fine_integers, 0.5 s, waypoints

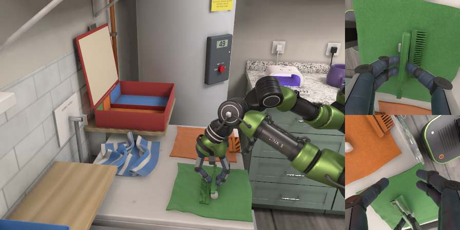R 452 -132 90, 5 -2 -100, -90 42 -6, 49, tips 0 -33 145, 12 32 146, -12 32 147. L 525 17 57, -13 1 -99, 99 -4 -13, 10, tips 0 14 144, 12 -13 146, -12 -13 146. Base. Camera 561 791 628, 11 -90 -42, -99 -13 1
45202,-13211,8990,-16692,26263,-739,4868,0,-3348,14529,1152,3233,14647,-1151,3228,14661,52548,1676,5690,-21973,-21015,1413,989,0,1401,14419,1152,-1288,14598,-1151,-1309,14596,0,0,0

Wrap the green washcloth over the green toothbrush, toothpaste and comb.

45198,-13208,8988,-16693,26264,-734,4865,0,-3342,14572,1151,3135,14603,-1152,3130,14616,55181,1636,4788,-21435,-20989,2001,0,0,827,14200,1151,-811,14432,-1152,-743,14402,6,-7,4
